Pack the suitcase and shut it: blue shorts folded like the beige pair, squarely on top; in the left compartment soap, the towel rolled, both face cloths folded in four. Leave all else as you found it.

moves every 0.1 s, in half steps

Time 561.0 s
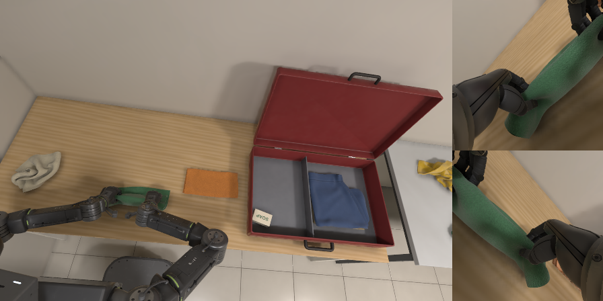C563 R446784321500600498498502600004t515533603i520550606m504550605r489546603l477546592e515725266 L405785323500600498484498401010t516471604i520448606m503448605r489451602l477453592e328731278

R500492533455500498500t502528485m500491496r500497499 L503492533454500507500
R500494533455500498500i497482492m500491496l500499500e471470551 L504494531454500507500t501470485r501503499e533464554
R500496533456500500500e470466553 L503494533456500505500e534456558
R502498531465500500500t502529484m501491496e470466550 L503496530464500506500e532456552
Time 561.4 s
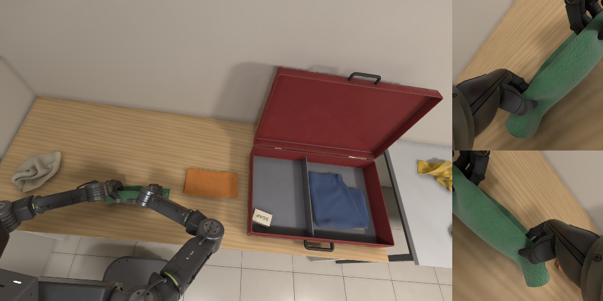C563 R446784325501596473498527596004t517532604i523549605m503549605r489544602l477545592e511721274 L405784328496596474485473405010t516471604i520448605m503449605r490452601l477454592e333726286

R502498531473500500500e471472543 L502498531473500503500e531464542
R502500531480500499500i493484493e472480534 L502502531480500502500e530472532
R500504530483500499500 L502504531483500502500e531476528
R500506530483500499500r500499500 L502506531483500502500i497518493e533478527
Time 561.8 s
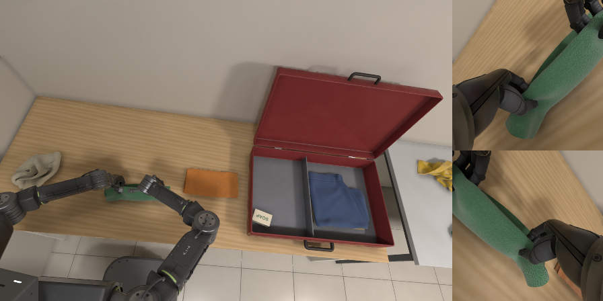C563 R446784330501592461498539592004t515533604i520549605m504548604r489543602l477545592e506717280 L406784333494592462485462409010t516472604i520449605m503449605r490453601l477454592e338720292

R502506528m500492497 L500504530487500501500e530480524
R500504524500500500500t501520490i498489495m500496498r500503501l499503500 L500502524500500500500t499477490i498513495m501506498r500499500l500497500
R501502518514500501500t499503498i498500499m500504500r500510501l500507500 L501500518514500498500t497494498i499502499m500498500r500493501l499491500
R501500513525500501500t498490501i499507500m500509501r500514501l499512500 L501500513526500495500t497506500i499495500m500494501r500491501l500490500
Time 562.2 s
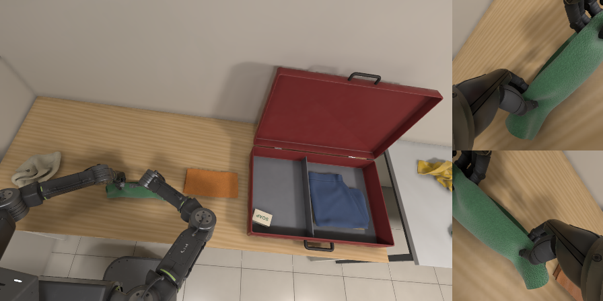C563 R446785334501592462498538592007t514532604i518552605m503551605r489548603l477549592e503716282 L406785337494593463485462409014t516473604i518446606m503447605r490449602l476449592e341718294

R500500508531500501500t498488501i499507500m500509501r500511500l500509500 L500498508530500494500t496507500i499494499m500494500r500491501l500493500
R500498508534500501500t498487501i499506500m500507501r500507499l500506500 L501498507531500496500t496507500i499496499m500495500r500494500l501493500
R500498508534500501500t498493500i499501500m500501500r500501499 L501498507531500496500t497503500i500499500m500498500r500498500l500497500
R500496508534500501500t499491499i500504500m500504500r500505500l500507500 L502496509534500496500t498507500i500495500m500495500r500495500l500492500
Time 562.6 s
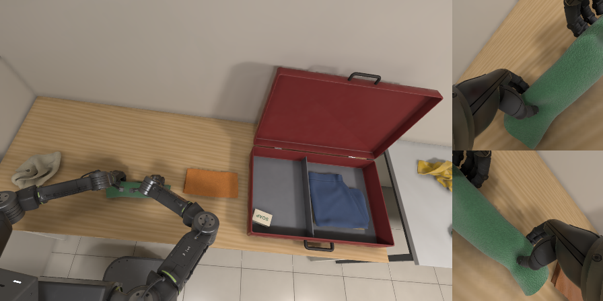C563 R446785337501598479498521598026t512519605i517558605m503558606r489557602l477557592e506718280 L406785339497598479484479404027t512481605i517441605m503441606r490442602l477442592e338719292

R501494510534500501500t499487499i500509500m500508500r500510500l500511500 L501496510534500496500t498512499i500491500m500491500r500490500l500490500
R501492510534500501500t500481498i500514500m500514500r501511501l500516500 L501494510536500494500t499519499i500486500m500486500r500486500l500484500
R500494508534500501500t500481498i500513500m500513500r500512500 L501492510534500493500t500514499r500489500l500489500
R501492510534500501500t500485498r500509500 L501492510534500493500t501505500i500493500r500493500e488510487
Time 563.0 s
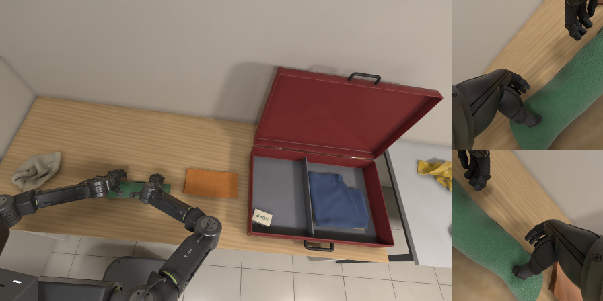C563 R447784339500600498498502600060t512499603i517572605m503572606r490570603l477574592e509720277 L407784342500600498484498401057t511498604i518428605m503428606r490428602l477426592e335721290

R498492510537500502500t500494500l500503499 L501492510534500493500l500498499
R500490508537500502500t500505502e509514483 L501490507536500494500t501497501
R500488503535500503500t500510502 L501488501534500496500
R500484494531500501500t500511502 L500484494531500496500l500499500
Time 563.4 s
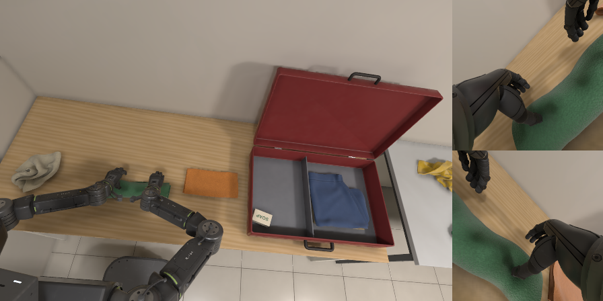C563 R447782341500598518498482598060t512501604i518574605m503574606r489574602l477574592e510722273 L407783344503598517484517403056t512496605i518427605m503427606r490426602l477424591e333724287

R499480487528500501500t500508501 L499480487528500496500
R498474480527500500500t500506500 L498474480526500495500
R498472477525500501500t500503500 L498472474524500497500
R498478480t500499500 L498478480517500498500
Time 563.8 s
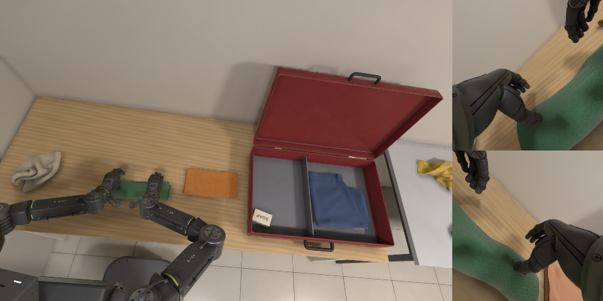C563 R446778339500595532498468595053t513508605i518574605m503574606r489574602l477574592e512724270 L407779341505595531485532406056t512495605i518427605m503427606r490426602l477424591e330726284

R499488487510500502500t500497500
L499496496504500499500
L500498497
hold
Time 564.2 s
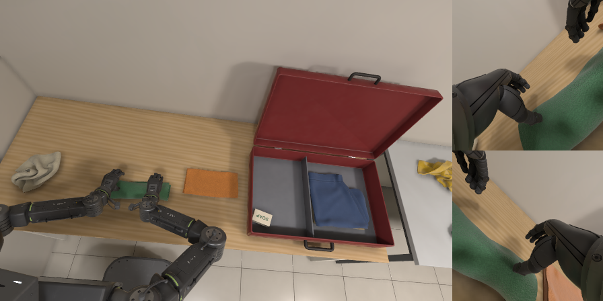C563 R446778338499594534498466594056t512505605i518574605m503574606r489574602l477575592e513725268 L407778341506594534485535407056t512495605i518427605m503427606r490426602l477424591e329726283

L500498497
hold
hold
R501500504487500498500r500497500l500498500 L497502503486500502500r500503500l500503500
R502502509473500497500t501509500i500496500m500497500l500498500 L497502506473500506500t501492500i500505500m500503500
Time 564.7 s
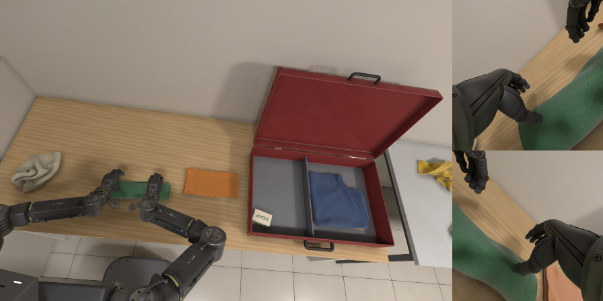C563 R446778338499595531498469595056t512505605i518574605m503574606r489573602l477573592e513725268 L406778341505595531485531406056t512495605i518427605m503427606r490428602l477426592e329726283

R504502513462500497500t500501500i500498500m500498500r500498500l500499500 L497502511463500507500t500499500i500502500m500502500r500502500l500502500e511468533
R504502516458500498500t500506500i500496500m500498500r500499500 L497502511459500505500t500495500i500503500e514464536
R504500516456500500500t500498500i500499500m500499500 L497502511457500507500t500501500i501500500
R504500516456500500500m500499500e481464542 L495500510457500507500i501500500
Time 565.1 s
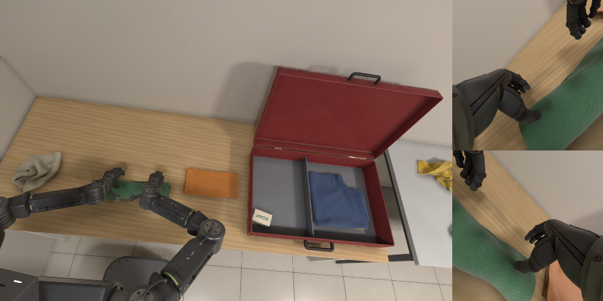C563 R447779340500600508498492600049t513510605i517570605m503572606r489571602l478570593e512720274 L406779342501600509484509402049t513491605i518430605m503429606r490429602l477427592e331721288

R504500513456500500500 L495500510457500507500i500499500
R504502513458500498500t500501500i500499500m500497500r500498500 L497502508457500507500t500499500i499502500m500503500r500502500l500502500
R502508511460500498500t500506500i500497500m500498500l499501499 L498508507462500506500t500493499i499504500m500502499
R501514510466500499500t500501500i500499500m500498500l499504499 L500512506466500504500t500499500i500502500m500502500l500502500
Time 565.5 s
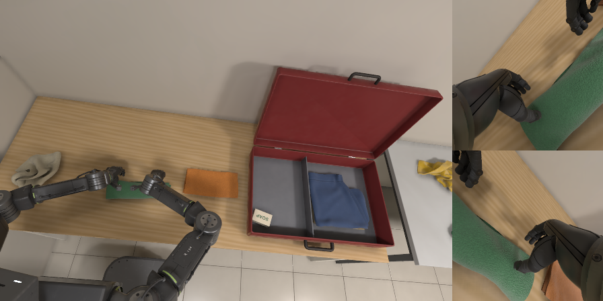C563 R448780342501599485498515599045t513511605i517568605m503569606r489570602l478569593e508716280 L405780343497599486484485402044t513488605i517432605m503431605r490430602l477429592e335718292

R500518506470500500500t500507499i500496499m500497499l499501499 L501518504470500503500t500492499i500505499m500503499
R498520504472500499500t500498500i500501500m500499500l500498499 L501522501472500504500t500502500i500499500m500501500
R498522504472500499500i500501500l499501499 L501522501472500504500
R498524504472500499500m500501500l499503499 L501522501473500503500m500499500
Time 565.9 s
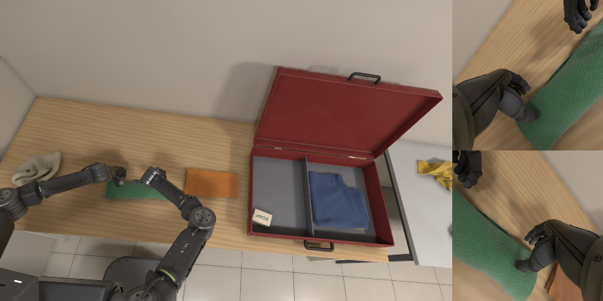C563 R448784343501595469498531595045t513511605i517568605m503568605r489569602l478567594e503716283 L405784343495595469485469406044t513488604i517432605m503432605r490431602l477429592e340717294

R499524501l499504499 L500522500481500503500
R499522499 L500522497
R500520494497500500500l499503499 L499522496
R500520494t500503500i500497500m500497500r500497500l499505498 L500520494t500497500i500503500m500502500r500503500l500503500
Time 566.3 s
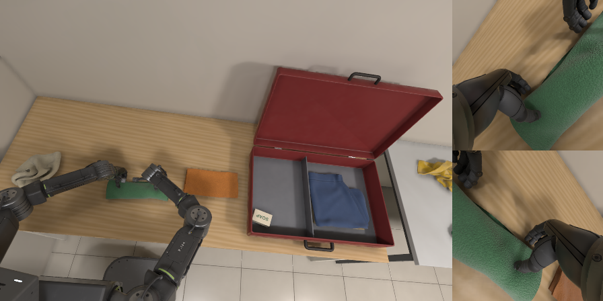C563 R448787343501593463498537593046t513510605i517569605m503568605r489569602l478568594e499717285 L405787343494593463485463408045t513489604i517431605m503432605r490431602l477429592e344718295

R500516494t500508500i500492500m500492500r500492500l499500498 L502516496t500491500i500508500m500508500r500508500l500509500
Rt500512500i500488500m500488500r500488500l499496498 L500510497500500500500t500488500i500512500m500512500r500512500l500512500
R499504496t500508500i500492500m500492500r500492500l500494498 Lt500498500i500503500m500503500r500506500l500505500
Rt500510498i500495499m500498499r500494500l500492499 L500502497t501491498i500504499m500501500r500505500l500504500
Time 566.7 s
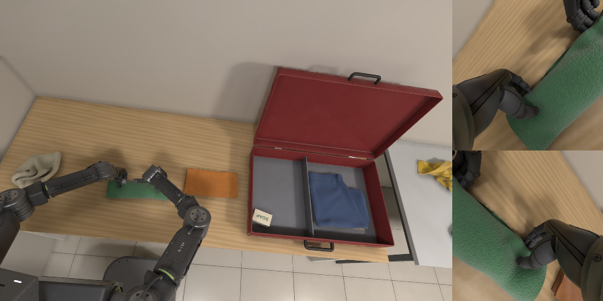C563 R448789342501593463498537593027t513519605i517558605m504558605r489559602l477564592e499718284 L405789343494593463485463408031t513483605i517440605m503440605r490441602l477439592e345719295

R499502496t502522493i500489497m500495498r500494500l500491500 Lt502478494i500510498m500504499r500504500l500504500
Rt503532487i500483495m500491497l500492500 L500502494t503467488i500517495m500509498l500504500
R499502496 Li500515495
Rt502517493m500493499r500497500l500496500 L500502497t502478490i499513496m501508498r500504500l500503500
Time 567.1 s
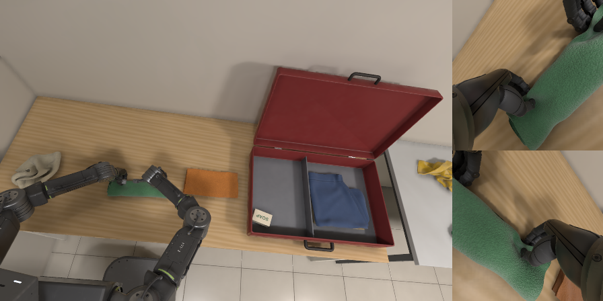C563 R447789342501593463498537593004t514536600i518552604m503552603r489553602l477555592e499718284 L406789343494593463485463408008t514467601i518447604m503445604r490444602l477443592e345719295

R499502496t501511496i499491498m500496500r500496500l500496500 L500504497t501483493r500505500l500504500
R499502496t500506498i499493498m500498500r500496500l500496500 Lt501487495i499510498m500505499
Rt499503499i499494499m500498500r500496500l500496500 Lt500490497i500509498r500504499l500504500
Rt500505499i500493499m500497500r500496500l500497500 Lt500489496r500504499
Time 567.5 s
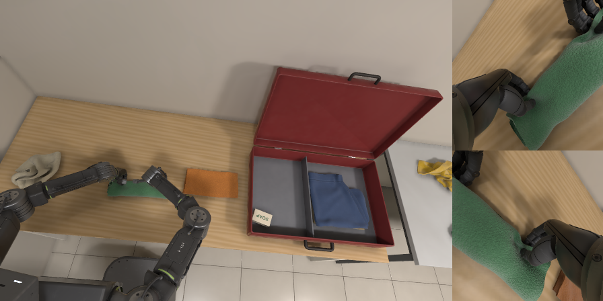C563 R447790342501593463498537593004t514535602i517552605m503551604r489549603l477550592e499718284 L406790343494593463485463408008t514468602i517447605m503446604r490448603l477448592e345719295

Rt501514494i500487496m500495499 Lt502479490i500515495m501507498
Rt502522489i499484494m500492497l500498500 Lt502477489i500516494m501508498l500502500
Rt502523488i499483493r500498499l500498500 L500502497r500503500
Rm501493497 Lt502477488i500516494
Ri500482493m501492497 Lt502477488i500517494m500508497r500504500l500501500
Rt503523488r500498500l500499500 Ll500501500
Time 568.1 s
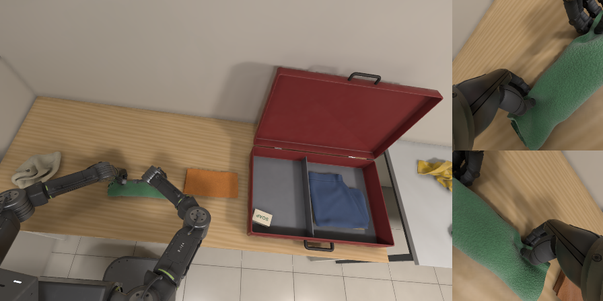C563 R447790341501593463498537593002t514536602i517552605m504549604r489546602l477547592e499718284 L406790343494593463485463408006t515467602i518448605m504448604r489450603l477450592e345719295

R500490494508500500500l500499500 L499494493507500499500t502476488
R499482487516500499500i500481492r500498500l500498500 L499486487516500496500i498517493m500508497r500503499l500501500e476494495
R499474482521500499500t503523487i500480492m500491496r500498500 L498478483521500497500t501475487r500503499l500501500
R499472479524500500500 L499474482524500497500i498518493m500509497l500502500
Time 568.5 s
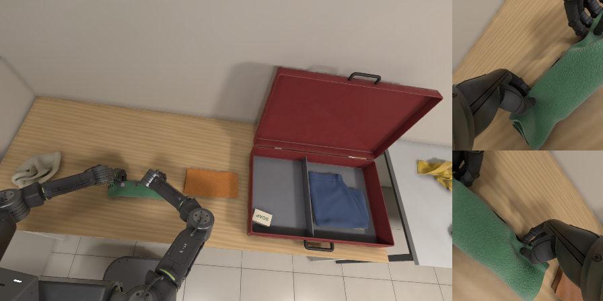C563 R447787340501595470498530595000t515536602i524549605m503548605r489545602l477545592e502718283 L405787342495596471484470406005t516466602i517448605m503449604r489452603l477451592e342719294

R501472477525500501500t501524487l500499500e536492483 L498472480524500497500r500503499
R499474479524500502500i492485494r500498500 L499472482523500495500
R499480484l500499500 L501480486516500496500t501476487i499519492
Rt503523487m502491497 L499488493m501508497
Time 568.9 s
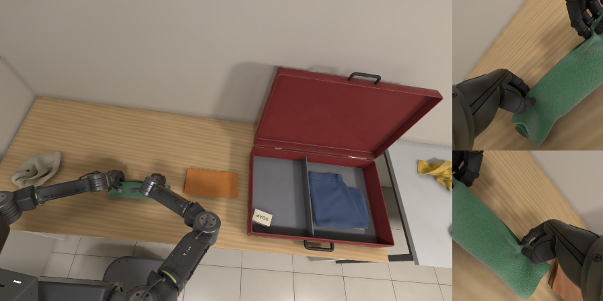C563 R447783338501598482498518598000t512538602i521548605m502548604r489543603l477545592e507717280 L406784339497598482484482403004t516465602i516447606m503450604r489454602l477453592e336718292

R499494496503500500500t504523487i495483493l500499500 L499494496504500499500t501476487i500520492
Ri496483492 Ll500501500
Rt504524487i496482492r500499499l500499500 Lr500502500
Rm500490496 Lt500475486
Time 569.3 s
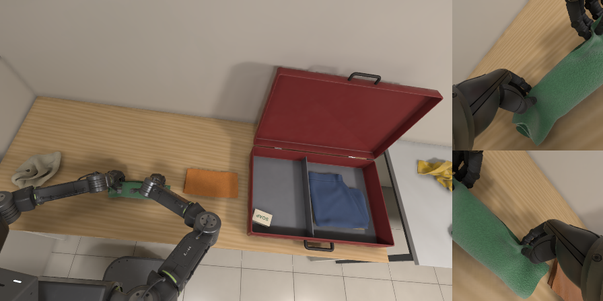C563 R447783338501599483498517598000t513537602i522547605m504548605r489543602l477544592e508717279 L405783339498599483484483403003t518465602i520448606m503451605r489454602l477454592e335718292

Rr500498500 Lm500508496
R500500497t504525486m500489495l500499500
hold
Rl500499500
hold
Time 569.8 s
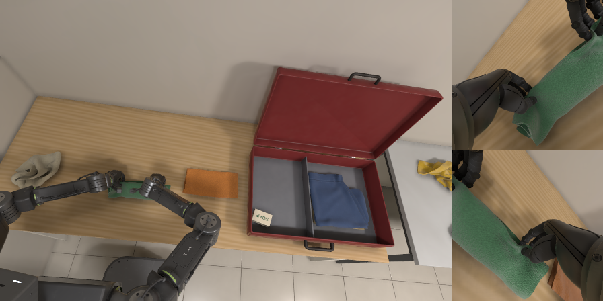C563 R447783338501599483498517598000t513537602i523546605m503548606r489541603l477543592e508717279 L405783339498599483484483403003t518465602i520448606m503451605r489455602l477454592e335718292

R499494493503500500500 L500496494503500500500
R498488480508500500500 L501488483510500499500
R498482469514500501500 L498482472514500498500
R497478462520500501500 L497478465519500497500
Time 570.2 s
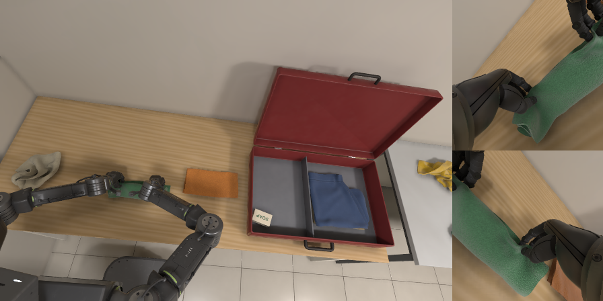C563 R447782335501599488498512599000t513537602i523546605m503548606r489541603l477542592e509717278 L405782337498599488484488402003t519465602i520448606m503451605r489455602l477454592e334719291

R497476459520500501500 L497478462519500497500i496520492
R499478457520500501500 L497480462520500498500
R498484456520500501500 L499484460521500497500l500501500
R498490453523500501500 L498490456521500497500m501507497e480510481
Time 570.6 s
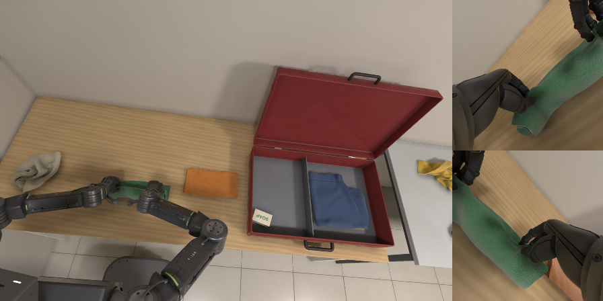C563 R447778329500600499498501600000t513538602i523546605m503548606r489542603l477542592e514718273 L405779331500600500484500401002t517464602i514448606m503452604r489455602l477454592e329720287

R498494450525500501500 L498494450523500495500
R498498448525500501500 L496496449524500497500
R497500446525500501500e515518469 L497500446524500497500
R497504446524500500500 L498504448524500497500
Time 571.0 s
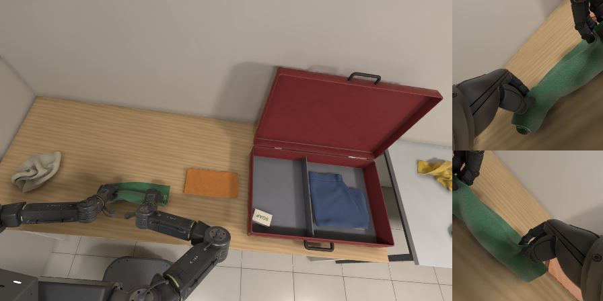C563 R446778321500599514498486599000t513538602i523546605m503548606r489542603l477542592e517721268 L404778324502599513484513402001t517464602i514447606m503452604r489455602l477455592e326723283

R496506449523500501500r501499499 L498508448523500495500t500476487
R496510452518500502500 L498510450519500497500
R498512456515500502500 L498512453516500496500i503521492m501507497r500501500
R498516456514500501500 L498516456514500498500e497518479
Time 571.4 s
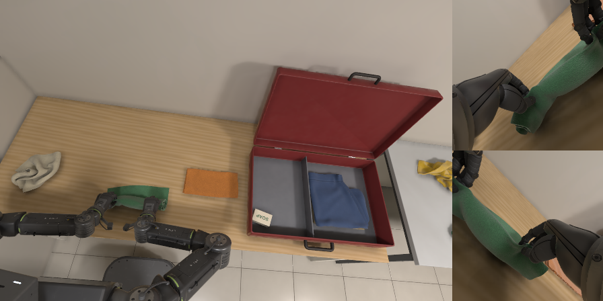C563 R446780314499597524498476597000t513538602i523546605m503548606r490542602l477542592e518724263 L404780317504597523484524404001t517463602i513447606m503452604r489456602l477455592e324727278

R497518459513500499500 L496518460513498499500t500476487e499518479
R497518462513500499500 L497518465513498499500m501508497e498522474
R497516467t503522488i493485493m501490495r499500500l500501500 L498514469507500499500t500479488i503521492m501507497l500499500e498522474
R498510474496500501500t502509495i494492496m501497497r499506500l499505501 L500512473496500501500t498491496i503513496m501501499r500495500l499494500e498514486
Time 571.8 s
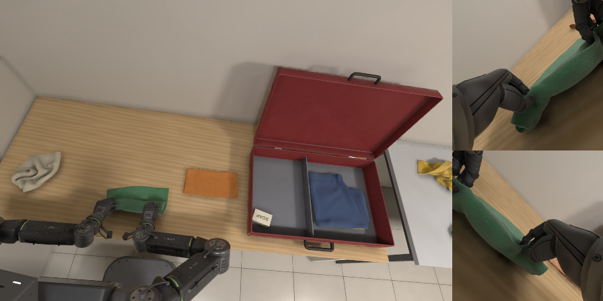C563 R445783308500595530498470595000t511539602i520548606m503549606r489542603l477543592e518728259 L404783311505596529484530406001t518463602i515447606m503452605r489456603l477454592e324730274

R499506482484500501500t501491501i496504499m500506499r500513500l499511501 L498506480486500502500t496508501i503501498m500494500r501491500l500489500e499502499
R501502486477500499500t502483502i499510499m501508499r500517501l499513500 L499502484479500503500t495515502i502496499m500491500r500487500
R500500489476500498500t503481503i499510500m501508499r501511500l500509500 L499500490476500503500t494516502i501495499m500492501r501491500l500493500
R499498490475500499500t502485502i499509500m500505500l501508499 L499498490476500503500t495513501i501494500r500494500l500494500
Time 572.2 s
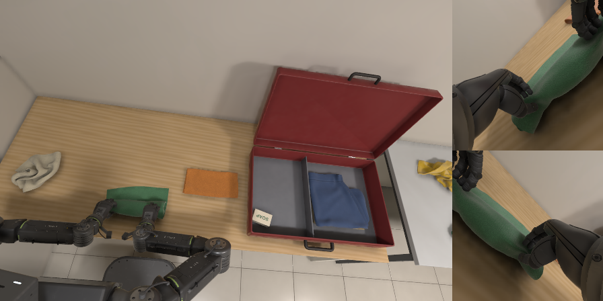C563 R445783306500598519498481598022t513523604i518557605m504557605r489558603l476555592e519727260 L404783309503598518484518403022t513478605i518443605m504443605r489444603l477444592e323730274

R500496492475500499500t500495501i500503501 L498496491474500505500t498506500i500497500m500498500
R499492493472500499500t500494500i500506500m500505500r500506499l501509500 L499492493472500504500t500506500i500494500m500494500r500493500l500491500
R499490496469500499500t500492500i500509500m500509500r500509500l500510500 L500490497469500504500t501508500i500491500m500491500r500491500l500489500
R499488499467500500500r500509500 L500488497469500504500t501507500r500491500
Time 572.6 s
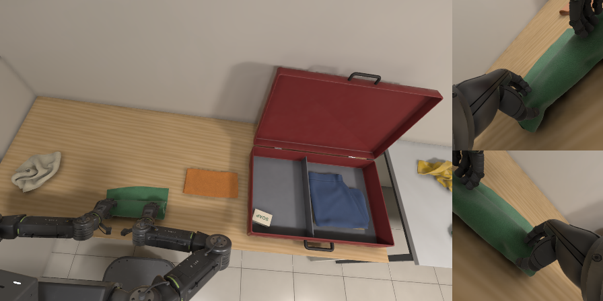C563 R445782305500600503498497600038t513514605i518565605m503564605r490564602l477566592e519725262 L403783307501600502484502401038t512486605i518435605m504436606r490436603l476433592e324728277

R500488500466500499500t500495500r500506500l500506500 L500488503469500504500
R500486506467500500500l500503500 L498486504467500506500e507472531
R501484510472500499500t500497500i500503500m500503500r500503500l500504500e496472531 L501482510472500504500t500503500i500498500m500497500r500497500l500498500e510468534
R502478517486500499500t500496500i500504500m500505500r500504500l500503500 L501478516484500504500t500504500i500496500m500495499r500495500l501498500e506466533
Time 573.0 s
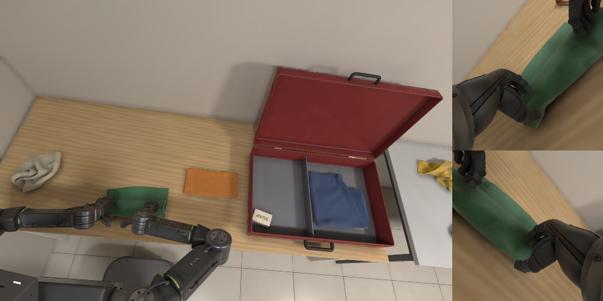C563 R445780305500599485498515599046t513510605i517569605m503568605r490569602l477571592e518722266 L403781308498599486484485402045t513490604i518432605m504432606r489431603l476429592e325725281

R502474523497500500500m500504500l500503500 L502474523497500500500l501498500e503466530
R503472530506500500500l500502500 L500472530504500499500l500498500e502462531
R503472535 L500472535507500499500m500499500e502458531
R504476540508500500500 L500474541507500499500e503454533
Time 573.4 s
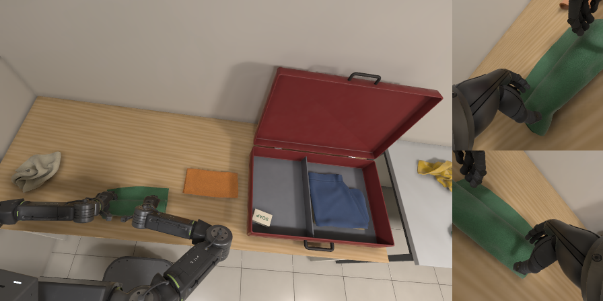C563 R446776310500599487498513599051t513508605i517571605m503571605r489572602l477574592e518719269 L403776313498599487484487402051t513493604i518429605m503428605r489428603l477427592e325719286

R504480543508500500500 L500482544510500499500e507454531
R505490547510500499500 L500490547510498499500e509462527
R505498550510502499500 L499498550510496499500
R506506554510502499500 L498506554510496499500
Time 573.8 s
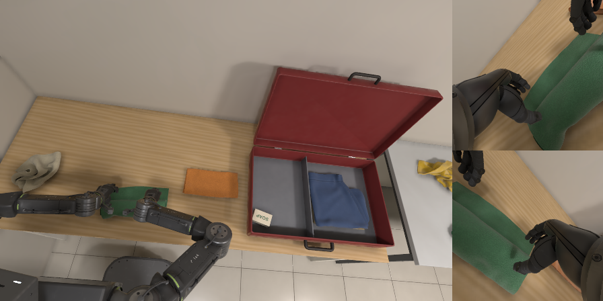C563 R447775318501600491499509600051t513507605i517571605m503571605r489572602l477574592e517717271 L404775321499600492485492401052t513493604i518429605m503428605r489428603l477427592e327712290

R508512556511504500500 L498510557510496499500
R509514557510502502500 L498514559510496499500
R509514557510504502500 L498514559510496499500
R509514557511504500500 L499516558509496498500
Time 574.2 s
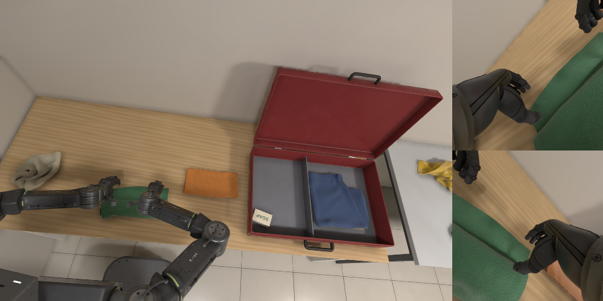C563 R448777328500600496500504600051t513507605i517571605m503571605r489572602l477574592e515718272 L403777331499600497487497401052t513493604i518429605m503428605r489428603l477427592e329713291

R508512550 L497512549509496498500
R504508531 Le508500506
L498502513
R500500503503500500500
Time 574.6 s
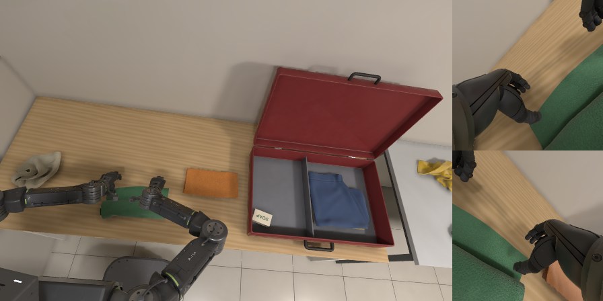C563 R449779334500600499501501600051t513507605i517571605m503571605r489572602l477574592e514719273 L403779337500600500488500401052t513493604i518429605m503428605r489428603l477427592e330713292

Re498494504
R500498497
hold
hold
